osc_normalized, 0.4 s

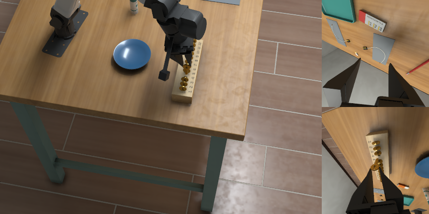R 488 -341 104, 21 26 -94, -94 -21 -27, 21. L 333 342 112, 43 -34 -84, -6 91 -40, 75. Camera 769 -1142 1292, -21 46 -86, 92 39 -2

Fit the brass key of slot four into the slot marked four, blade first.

[0.000, 0.002, -0.040, -0.005, 0.025, 0.005, 0.47, 0.000, 0.000, 0.000, 0.000, 0.000, 0.000, -1.00]
